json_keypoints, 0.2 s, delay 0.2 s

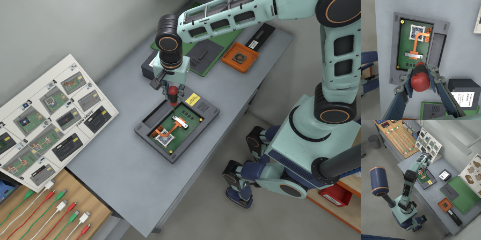R 465 237 191, 0 -1 -100, 93 36 -1, 31. Base. Camera 177 574 884, 27 -36 -89, -79 -61 0
{"arm": {"points": [465.7, 238.3, 311.1, 441.5, 227.7, 191.2, 489.3, 246.3, 190.9]}, "base": [0.0, 0.0, 0.000]}

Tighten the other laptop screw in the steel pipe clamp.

{"arm": {"points": [466.9, 238.2, 309.5, 463.0, 228.1, 189.6, 470.7, 246.6, 189.4]}}
